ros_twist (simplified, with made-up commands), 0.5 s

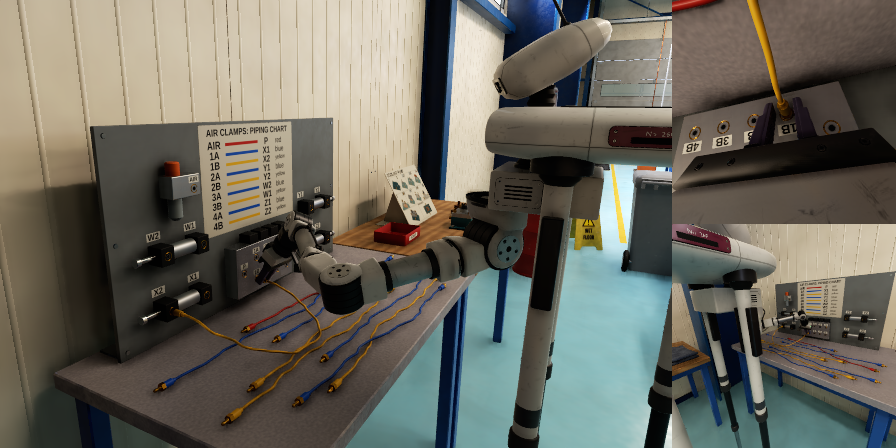R 889 4 938, 57 1 -82, 1 100 1, 26. Base. Camera 63 1070 1443, 46 -85 -24, -88 -48 1

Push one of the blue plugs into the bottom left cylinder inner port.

twist: {linear: {x: -0.082, y: 0.019, z: 0.058}, angular: {x: 0.00, y: 0.00, z: 0.32}}
gripper: {position: 0.026}
cmd_vel: {linear: {x: 0.000, y: 0.000}, angular: {z: 0.000}}
